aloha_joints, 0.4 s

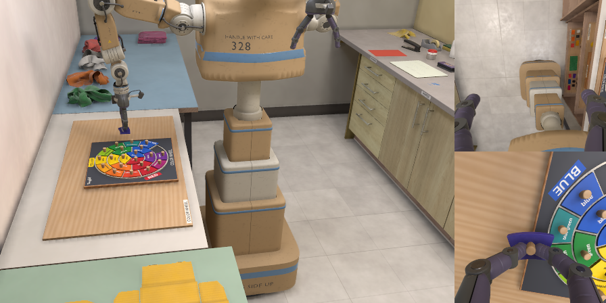R joints -19 113 -75 126 6 -14 85, 37 -523 87, 0 0 -100, 99 16 0, 6, tips 0 -11 145, 0 12 146. L joints 157 -8 -146 75 -37 79 -92, 395 109 508, 0 0 -100, 0 -100 0, 126, tips 0 75 146, 0 -74 147. Torso joints 554. Base. Camera 1718 -435 897, -85 17 -49, 18 98 3
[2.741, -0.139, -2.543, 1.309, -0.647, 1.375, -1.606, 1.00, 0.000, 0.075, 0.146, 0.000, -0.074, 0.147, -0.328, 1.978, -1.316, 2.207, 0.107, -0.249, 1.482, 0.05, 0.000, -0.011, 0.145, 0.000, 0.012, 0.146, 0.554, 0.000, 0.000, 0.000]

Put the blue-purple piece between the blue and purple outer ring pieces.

[2.742, -0.139, -2.541, 1.309, -0.647, 1.375, -1.605, 1.00, 0.000, 0.075, 0.146, 0.000, -0.074, 0.147, -0.344, 1.809, -0.711, 2.374, -0.552, -0.480, 1.691, 0.00, 0.000, 0.003, 0.139, 0.000, -0.009, 0.135, 0.554, 0.000, 0.000, 0.000]
